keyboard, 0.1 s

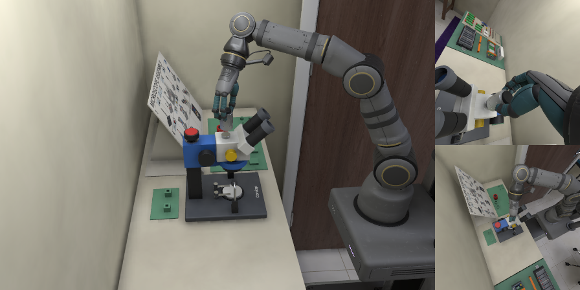R 15 485 850, 0 100 0, -54 0 -84, 27, tips 13 20 104, 20 60 105, 5 60 105. Base. Camera 1597, -1 57 82, 100 2 0

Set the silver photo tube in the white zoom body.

> f1 x15
